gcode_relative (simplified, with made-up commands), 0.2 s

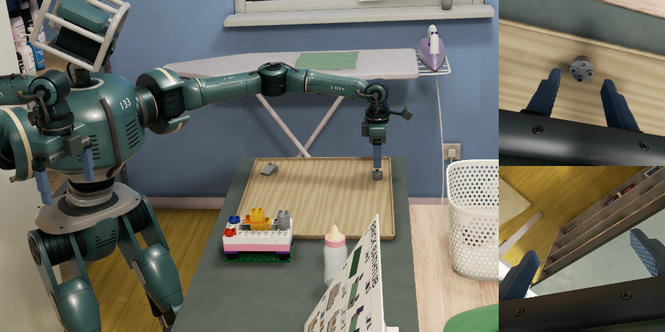R 433 -250 325, 1 0 -100, -35 94 -1, 110. L 387 703 66, 0 -1 -100, 68 -73 1, 49. Base. Camera 1776 -778 945, -74 54 -40, 62 78 -7

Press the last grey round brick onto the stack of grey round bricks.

T2 G91 G1 X-0.4 Y0.3 Z-9.0
